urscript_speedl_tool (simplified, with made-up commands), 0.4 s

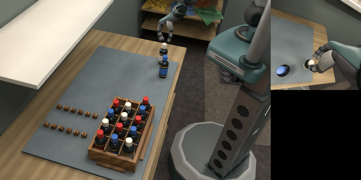R 176 719 1143, 2 95 -31, -68 24 69, 33, tips 15 23 125, 21 71 126, 4 71 126. Base. Camera 1690, 3 69 73, 100 -4 0

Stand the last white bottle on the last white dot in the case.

speedl(in_tool([-0.013, 0.017, 0.061, 0.00, 0.00, 0.00]), a=5)
rq_move(207)
set_thumb([0.000, 0.018, 0.000])
set_index([0.000, -0.027, 0.000])
set_middle([0.000, -0.021, 0.000])
set_base([0.000, 0.000, 0.000])
